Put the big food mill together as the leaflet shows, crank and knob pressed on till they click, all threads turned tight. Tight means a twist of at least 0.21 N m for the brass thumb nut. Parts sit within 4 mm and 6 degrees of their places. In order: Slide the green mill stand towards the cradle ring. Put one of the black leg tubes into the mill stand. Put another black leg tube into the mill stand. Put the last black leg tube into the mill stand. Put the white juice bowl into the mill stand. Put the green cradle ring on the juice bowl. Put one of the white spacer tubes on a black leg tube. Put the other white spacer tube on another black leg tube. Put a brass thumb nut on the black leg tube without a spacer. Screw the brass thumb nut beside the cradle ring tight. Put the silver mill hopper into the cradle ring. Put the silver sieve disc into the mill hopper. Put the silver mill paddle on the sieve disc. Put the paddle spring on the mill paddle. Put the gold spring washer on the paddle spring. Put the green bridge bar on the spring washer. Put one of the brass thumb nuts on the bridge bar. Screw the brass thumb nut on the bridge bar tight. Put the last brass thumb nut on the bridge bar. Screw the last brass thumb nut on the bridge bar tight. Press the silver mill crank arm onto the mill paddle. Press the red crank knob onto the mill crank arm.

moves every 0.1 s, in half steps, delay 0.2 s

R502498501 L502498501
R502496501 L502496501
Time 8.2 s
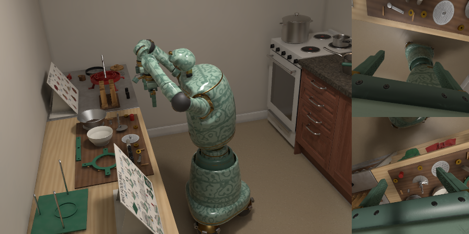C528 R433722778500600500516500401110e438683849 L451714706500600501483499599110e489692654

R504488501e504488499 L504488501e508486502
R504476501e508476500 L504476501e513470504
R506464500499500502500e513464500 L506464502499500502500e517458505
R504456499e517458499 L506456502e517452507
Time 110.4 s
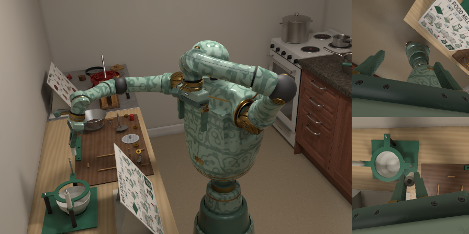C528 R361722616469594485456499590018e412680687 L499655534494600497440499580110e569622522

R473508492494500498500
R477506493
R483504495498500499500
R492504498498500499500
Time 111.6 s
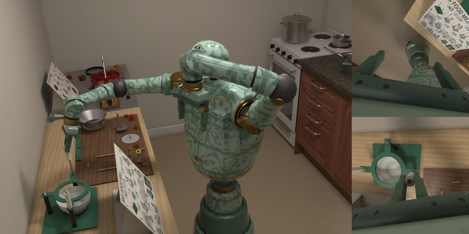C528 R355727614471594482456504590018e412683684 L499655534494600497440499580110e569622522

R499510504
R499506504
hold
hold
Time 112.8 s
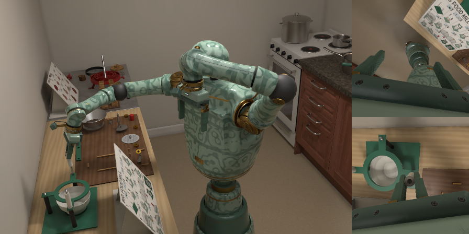C528 R355737614469594486456499590018e412687682 L499655534494600497440499580110e569622522

R501534502
R500518500500500500527
R500506500
hold
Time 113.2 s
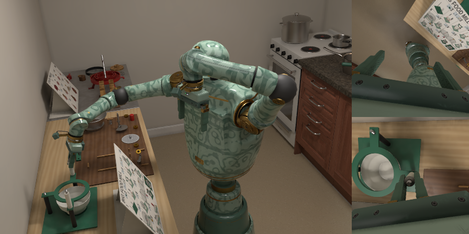C528 R355748613469594486456499590018e413692681 L499655534494600497440499580110e569622522

hold
R502494501
R502470501
R501442502
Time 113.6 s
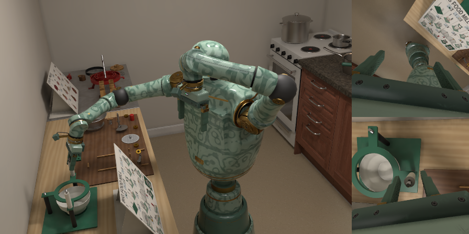C528 R355749613469594486456499590045e413692681 L499655534494600497440499580110e569622522

R504426514500502500500
R512426529502506499500
R521444554503510497500
R529464582502516494500
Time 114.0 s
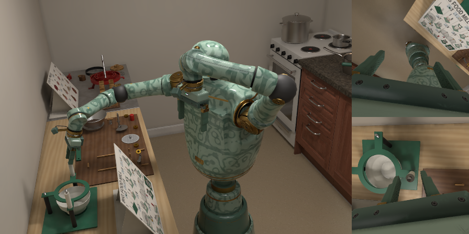C528 R356739614469594486457499590045e412688683 L499655534494600497440499580110e569622522

R540486610502520492500
R547504629503524490500
R552522639503526490500
R552532639503526490500
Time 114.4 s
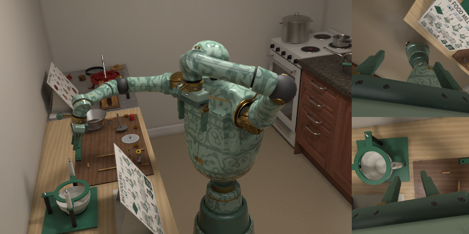C528 R361730630470595490466499594045e415683698 L499655534494600497440499580110e569623522

R553542637503526490500
R551546637501526490500
R551548637501526490500
R553548637501526490500
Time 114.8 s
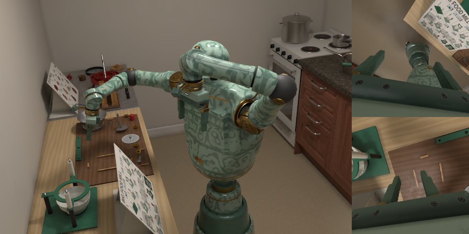C528 R372736659475597497484499599045e426682721 L499655534494600497440499580110e569623522

R553548635501526490500
R551546635501526490500e577472557
R552544633499526489500
R552546633499526489500
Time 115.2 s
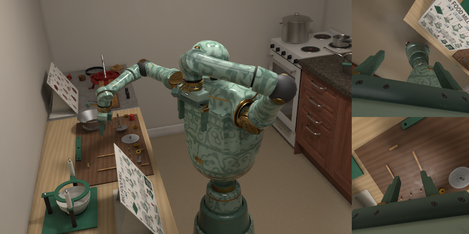C528 R383746688481598501503500600045e443676738 L499655534494600497440499580110e569623522

R551546635498526491500
R551546635498526491500e558484524
R550544632498524491500e551492519
R550544632498524491500e542498515
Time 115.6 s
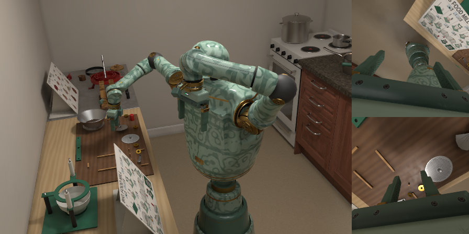C528 R394756716488599503522500598045e458671746 L499655534494600497440499580110e569623522

R552546633498526491500e530506511
R549546628498526493500
R543542613497522495500
R536540595497518495500
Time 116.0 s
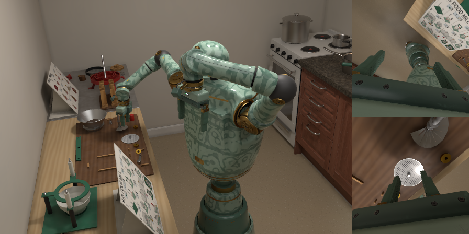C528 R405766744495600503540499592045e467670749 L499655534494600497440499580110e569623522

R524534566499512496500
R513528539501508498500
R507516517
hold
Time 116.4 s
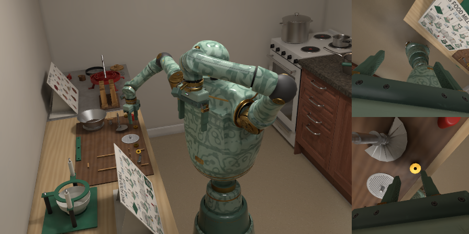C528 R413775765499600501552499586045e468674750 L499655534494600497440499580110e569622522

hold
hold
R500514500
R502530499e492518498
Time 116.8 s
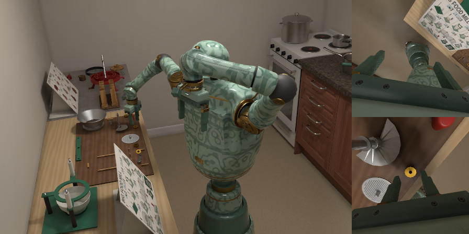C528 R414777767500600501553499585045e467675750 L499655534494600497440499580110e569622522

R502540499e489526497
R501540498
R501530498
R501518498500500500460
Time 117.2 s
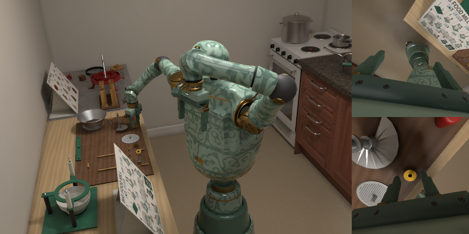C528 R415783767500600501553499585045e466678749 L499655534494600497440499580110e569622522

R502508501501500498460
R500502500500500500469
hold
R500500500
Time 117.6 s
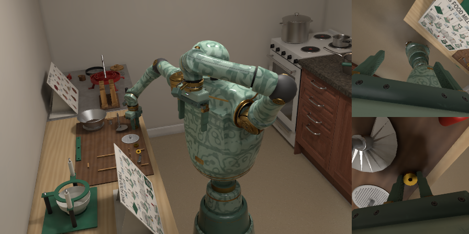C528 R415787767500600502553499585029e463681748 L499655534494600497440499580110e569623522

R502490501
R500476500
R497460503500508500500
R492452506500520500500
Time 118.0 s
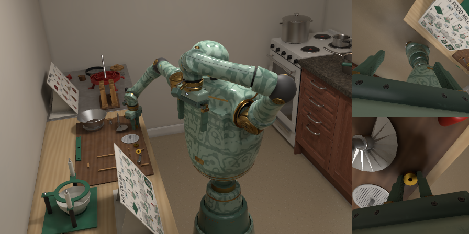C528 R415785767500600501553499585029e464680749 L499655534494600497440499580110e569623522

R483446514500536500500
R475442520498554499500
R465438527498574499500e492492498
R457436531501590498500e483496493
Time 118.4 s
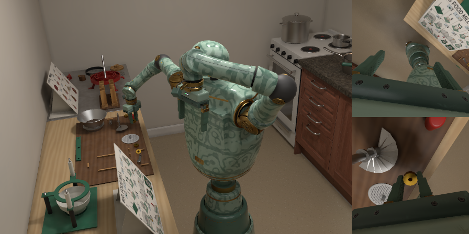C528 R412775769500600502568499573029e466676749 L499655534494600497440499580110e569623522

R454436534501596498500
R457438533500594500500
R462444528502582501500
R470450524502566501500
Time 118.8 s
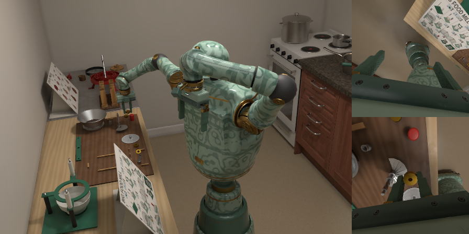C528 R403762776501600501599499516029e462674748 L499655534494600497440499580110e569623522

R478458516500546500500
R487468509500528500500
R494482505500512500500
hold
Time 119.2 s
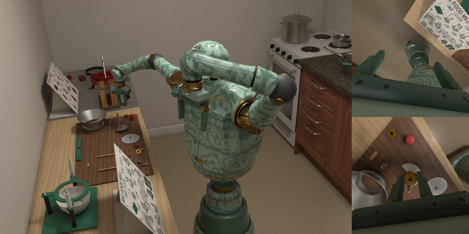C528 R397752780501600501596500473029e457673746 L499655534494600497440499580110e569623522

hold
hold
B500500502
B501500509
B501500518
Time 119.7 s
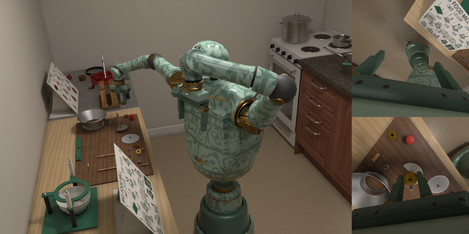C528 R397750780501600501595500470029e456673745 L499655534494600497440499580110e569623522

B502501528
B502501537
B503501546
B503502554
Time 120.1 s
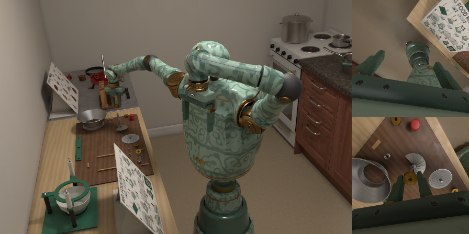C528 R388750771501600501597500476029e451673741 L505655531494600496435499576110e574623524

B504502562
B505502568
B505502573
B505502577
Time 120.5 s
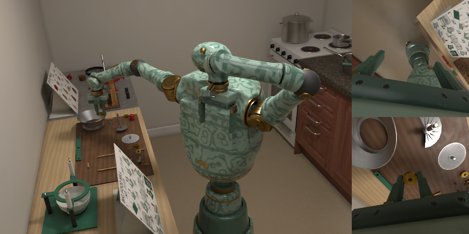C528 R366750743500600501600500492029e434673725 L522655526495600495423499564110e590623530

B505502581
B505502583
B505503583
B505503583
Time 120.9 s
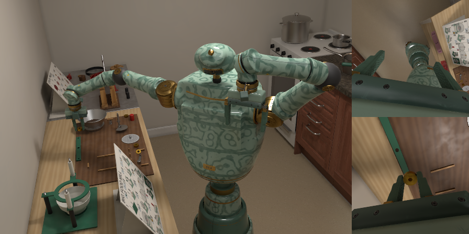C528 R344750699500600501599500515029e415673698 L545655524496600494411499545110e611623543

B505502582
B505502578
B505502574
B504502569
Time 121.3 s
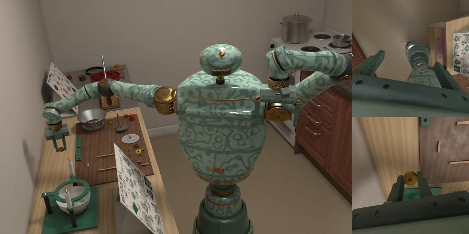C528 R333750649500600501592500539029e402673665 L571655527497600493402499522110e630623562

B504501564
B504501556
B503501548
B502502540
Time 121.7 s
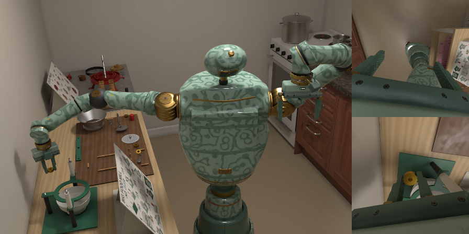C528 R333750607499600501583500556029e398673635 L590655534499600493400499502110e642623581

B502501531
B502500521
B501500511
hold
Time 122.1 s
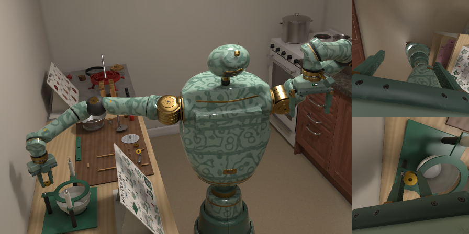C528 R337750584499600501576500565029e398673617 L600655540499600493400499491110e647623593

hold
hold
hold
hold
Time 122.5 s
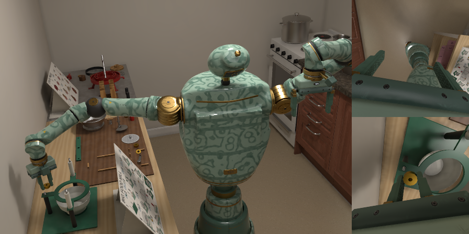C528 R337750581499600501575500566029e398673614 L601655541500600493401499490110e647623595

hold
hold
R498502499
R495506496
R490510493
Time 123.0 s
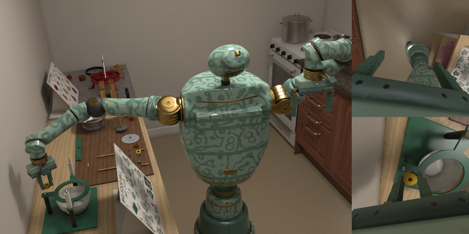C528 R337750581499600501575500566029e398673614 L601655541500600493401499490110e647623595

R486512492
R487510494
R493508496
R496504499
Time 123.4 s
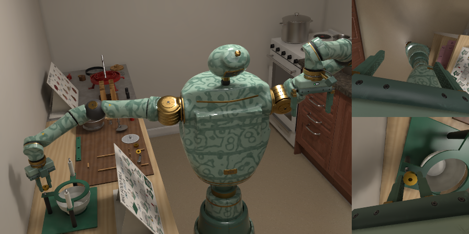C528 R335752580499600501575500566029e398675610 L601655541500600493401499490110e647623595

hold
hold
R500498500
hold
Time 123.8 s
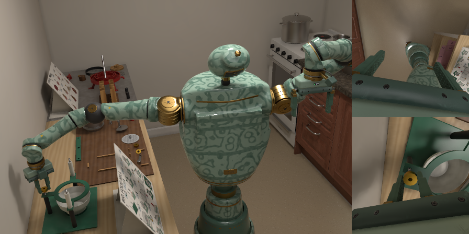C528 R334753579499600501575500566029e398676607 L601655541500600493401499490110e647623595

R497502503
R496506507
R496508505
R496506505
R497504503499500502500
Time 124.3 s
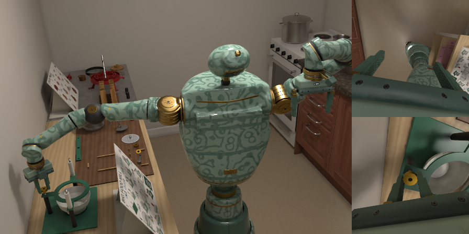C528 R334754580499600501575500566029e397677607 L601655541500600493401499490110e647623595

R499504502
R500508500
R500512500
R500512500
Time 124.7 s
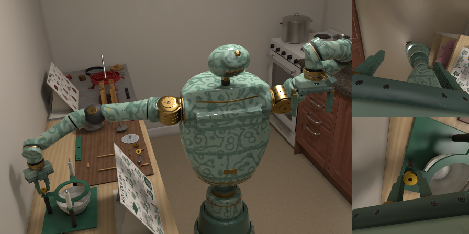C528 R333756581498600501575500566029e397678606 L601655541500600493401499490110e647623595

R500508500500508500500
R502504501500544500500
R500502500500584500500
R502502501500606500500
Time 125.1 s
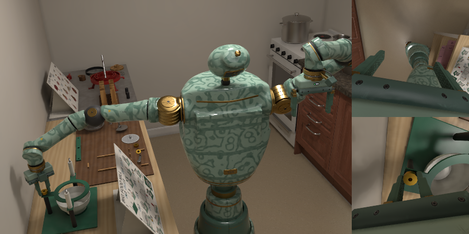C528 R333758581498600501579501562029e397679605 L601655541500600493401499490110e647623595

R502502501500610500500
R502502501501610498500
R502502501500610500500
R502502501500612500500e499504502 Le500500500
